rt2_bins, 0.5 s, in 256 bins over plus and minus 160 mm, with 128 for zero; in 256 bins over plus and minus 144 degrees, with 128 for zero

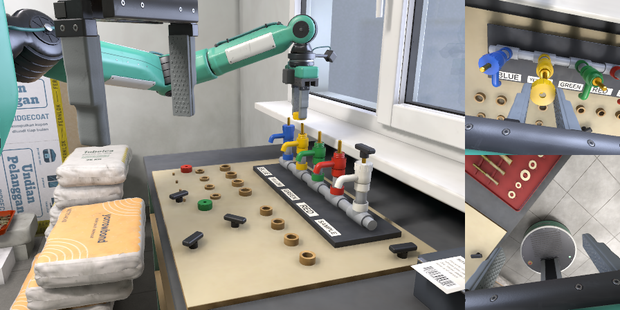R 558 -38 344, 0 0 -100, 0 -100 0, 110. L 489 710 213, -1 0 -100, 63 -77 0, 32. Base. Camera 760 -306 403, -40 87 -28, 91 41 -2

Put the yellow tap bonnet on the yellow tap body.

0 128 128 128 128 128 128 0 133 130 126 128 128 129 255 128 128 128
